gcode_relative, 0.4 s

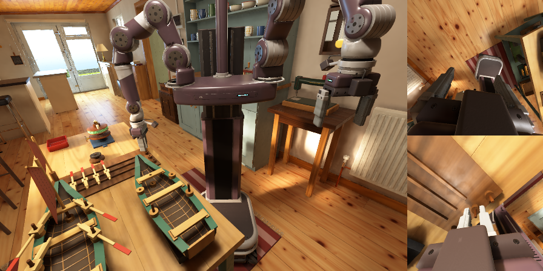R 73 -415 49, 0 0 -100, -100 -5 0, 22. L 404 287 310, 0 0 -100, 0 -100 0, 94. Base. Camera 872 -42 519, -89 -7 -46, -4 100 -6

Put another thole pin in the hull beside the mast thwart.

T1 G91 G1 X0.0 Y-0.2 Z-0.5 A0.0 B0.0 C0.0 S6.9
